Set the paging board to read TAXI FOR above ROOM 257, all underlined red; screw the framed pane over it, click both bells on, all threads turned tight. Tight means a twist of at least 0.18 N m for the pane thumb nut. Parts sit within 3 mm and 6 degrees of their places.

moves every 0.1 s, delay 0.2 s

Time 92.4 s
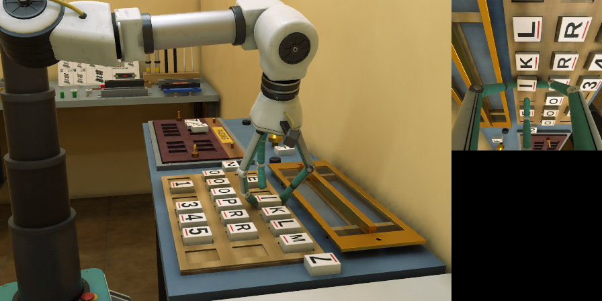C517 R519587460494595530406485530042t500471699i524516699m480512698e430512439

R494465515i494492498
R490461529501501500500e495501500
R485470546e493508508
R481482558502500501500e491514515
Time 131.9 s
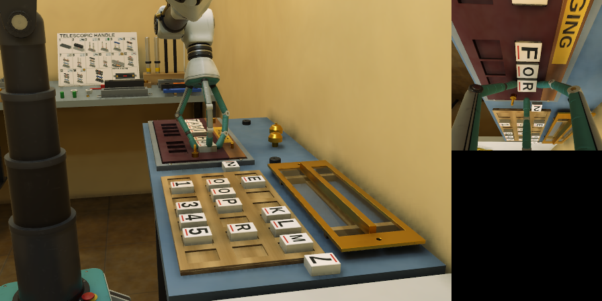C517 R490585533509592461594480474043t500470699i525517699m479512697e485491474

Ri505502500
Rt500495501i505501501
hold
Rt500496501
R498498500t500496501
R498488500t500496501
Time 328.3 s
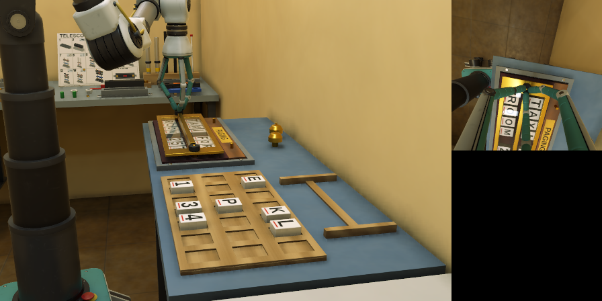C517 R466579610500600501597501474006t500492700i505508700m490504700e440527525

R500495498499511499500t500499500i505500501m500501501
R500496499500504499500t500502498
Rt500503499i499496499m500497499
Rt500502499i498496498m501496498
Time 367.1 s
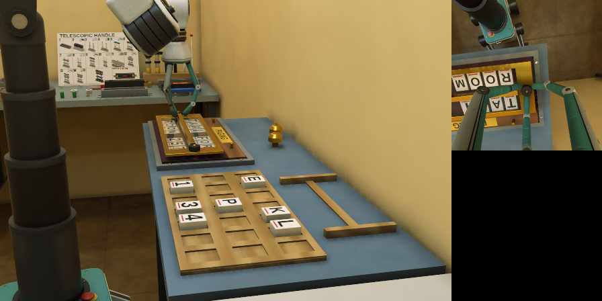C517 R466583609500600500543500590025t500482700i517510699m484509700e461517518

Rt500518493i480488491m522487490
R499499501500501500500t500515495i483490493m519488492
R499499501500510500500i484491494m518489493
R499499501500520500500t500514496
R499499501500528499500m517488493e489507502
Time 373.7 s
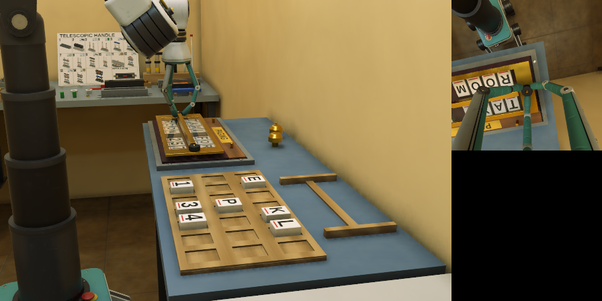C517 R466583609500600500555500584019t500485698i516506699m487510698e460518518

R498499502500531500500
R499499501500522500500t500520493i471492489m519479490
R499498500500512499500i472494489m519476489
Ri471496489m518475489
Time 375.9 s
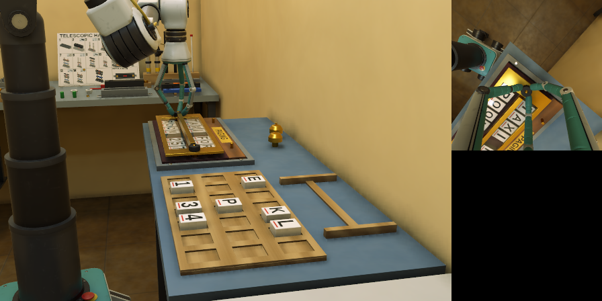C517 R466583610500600500594500534018t500484698i513507698m489512698e449524520

hold
Rt500510497i486498495m510488495
Rt500501500i500500501m500500501
Rt500499500i500501500m499500500
R499499500t500498500i500501500m497499500
Rt500498499i500502499m497499499
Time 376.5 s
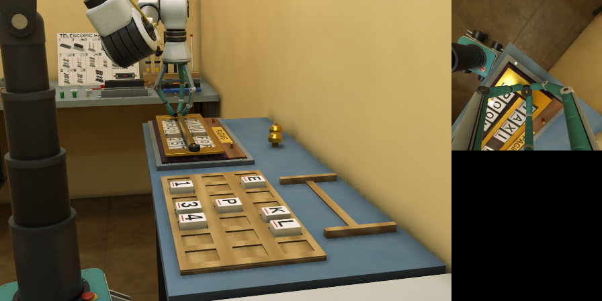C517 R466583609500600500595500533020t500484698i515506699m490514698e449524520

Rt500498500m497500500
Ri500502499
hold
R499498501500496500500t500499500i501502500m498501500
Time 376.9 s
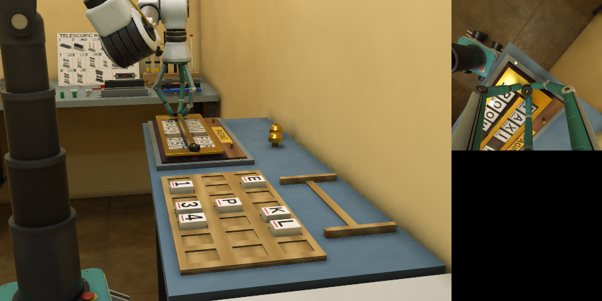C517 R466583609500600500595500532026t500481698i517508699m486514698e449524520

R499497501500488500500i501501500
R499491501500486500500t500499500i502501500m498501500
R499482500500489499500t500498501i503502501m497499501
R505475495500494500500t500493501i506504501m493500501
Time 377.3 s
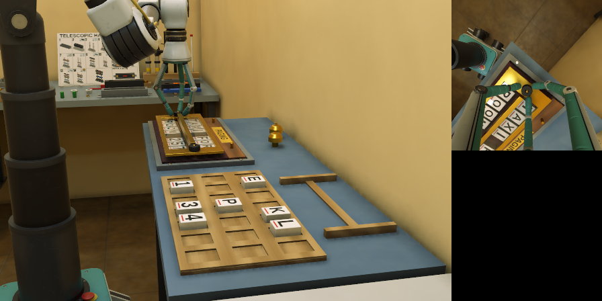C517 R466583609500600500592500539029t500479698i518510698m484515698e450524520

R516471486500496500500t500493501m493500501
R530475475500497500500t500495500m495501500
R541484466500496500500i502501500e524490471
R546493460499495500500t500499500m499500500e525489465
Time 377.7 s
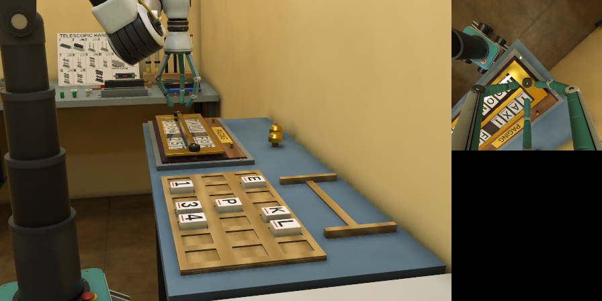C517 R469575607500600500589500546042t500473700i524513699m477514700e453522519

R549497458499494500500m499500500
R550499458500495500500
R550499459500495500500
R550499459500495500500
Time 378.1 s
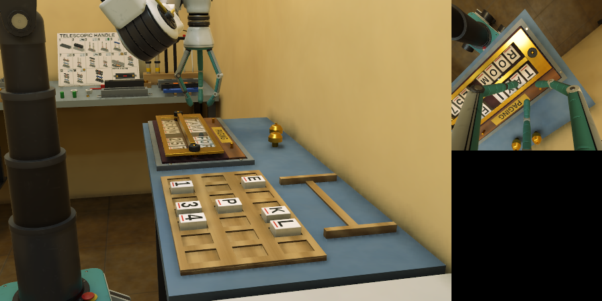C517 R485572594500600500586500551044t500471699i525514699m475515699e461519509

R550499458500494500500
R550499458500494500500
R549499458500495499500
R549498459500495499500
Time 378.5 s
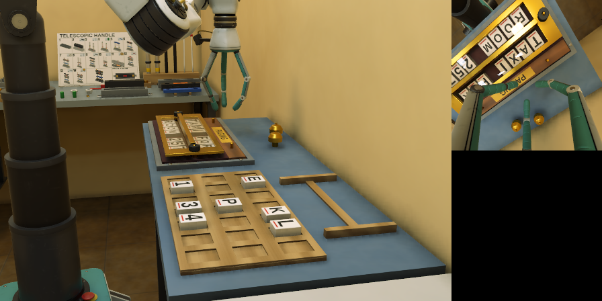C517 R502573580499600500582500557045t500471699i525514699m475515699e467515497

R549499458499495499500
R548500459499495500500
R546503461500495500500
R536509470500496500500
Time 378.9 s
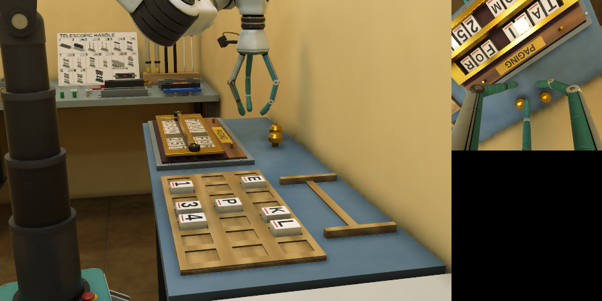C517 R520573566500600500579500562045t500471699i525514699m475515699e472509488

R522515481
R509515492
R502510498500499499500e501499498
hold
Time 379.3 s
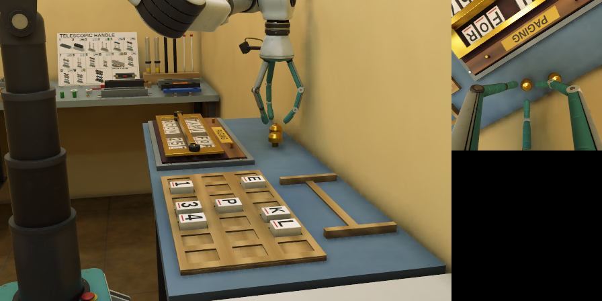C517 R532576556499600500576501565045t500471699i525514699m475515699e476505484

hold
hold
R498505501
R498512501
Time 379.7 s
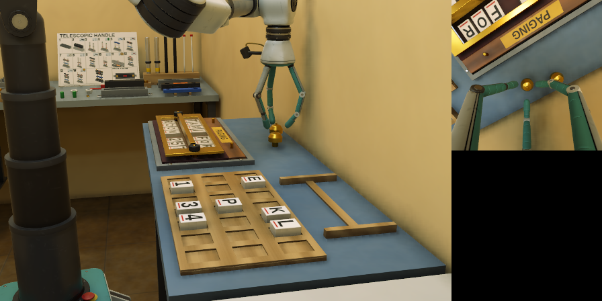C517 R532578556500600500576500565045t500471699i525514699m475515699e476505483

R498518501
R499520501
R499517502
R499513501t500503500i498499500m502498500
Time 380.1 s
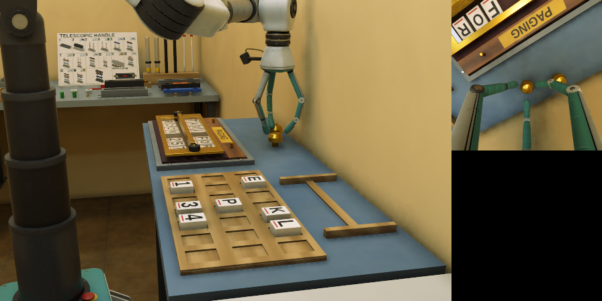C517 R532582556500600500576500565045t500471699i525514699m475515699e475506484

R499507501t500505500i493496500m504497500
Rt500505500i496498500
R498500501t500505500i496498500m504498500
Rt500505500i496498500m504498500
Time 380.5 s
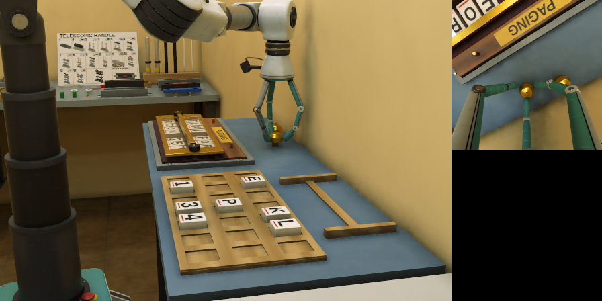C517 R532587556500600500576500565037t500475699i521512699m478513699e474507485

Rt500501500i499500500m501500500
Rt500510496i486492495m514492495
Rt500522492i473484488m528484488
R499497500t500530488i463478482m538478482
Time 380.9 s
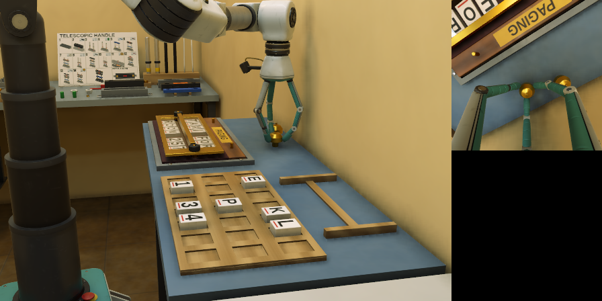C517 R532587556500600500576500565033t500478700i520512700m479512700e474507485

R499488500t500528489
R498477500t500527490
R494462497m536477482
R487453493500498500500
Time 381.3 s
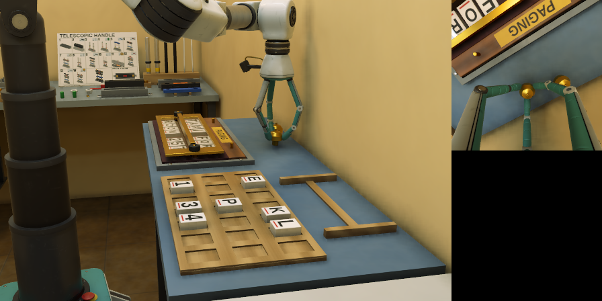C517 R532586556500600500576500565029t500481698i518511699m481512699e474507485

R474457484500488500500
R460469475500477500500
R448484468499470500500
R444493465499469501500
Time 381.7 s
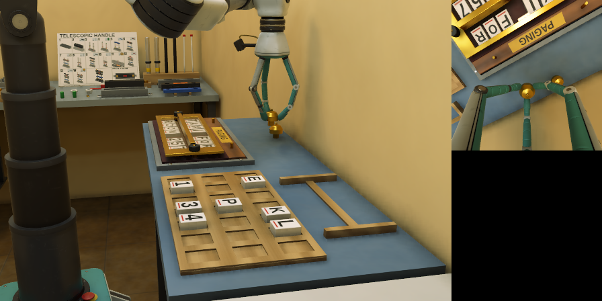C517 R527572553500600501571499570029t500481698i518511699m481512699e475505479

R448505469499471501500e482490451
R456515474500476501500
R471522483500484501500
R484523491
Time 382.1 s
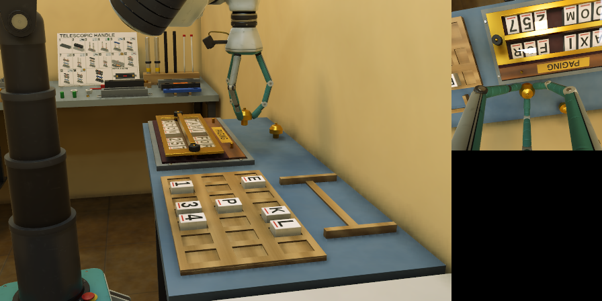C517 R510571542501600500543500590029t500481698i518511699m481512699e469503462

R494516498
R498508500t500526491i464480483m537477482
hold
hold
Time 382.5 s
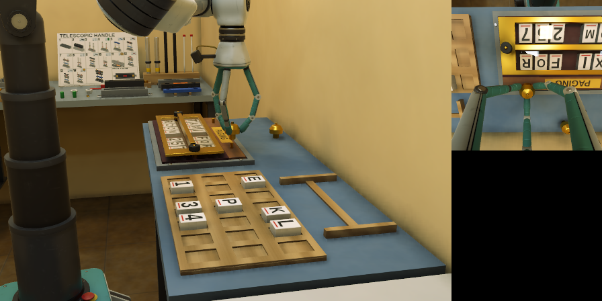C517 R504578538500600500533500594029t500481698i518511699m481512699e466502455

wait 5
R499498501
hold
hold
R498500501501500498500
R497501500503500497500
R497503500
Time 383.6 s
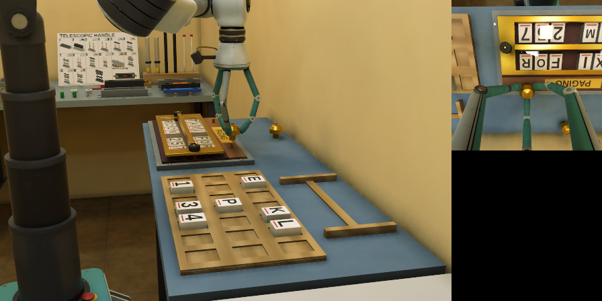C517 R504578538500600500533500594029t500481698i518511699m481512699e465503456

R497503499
R499504501
R499505501
R499506501
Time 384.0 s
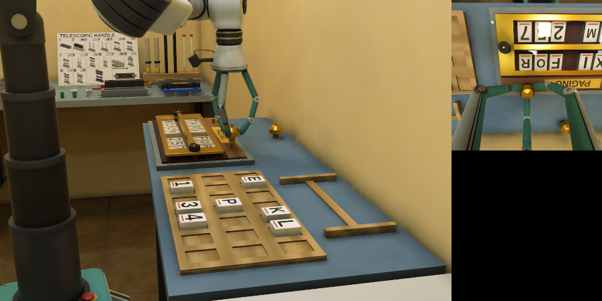C517 R504579538502600503533497594029t500481698i518511699m481512699e464503454

R498506501
R499506501
R499505501t500525491i463479482m538478481
R499503500
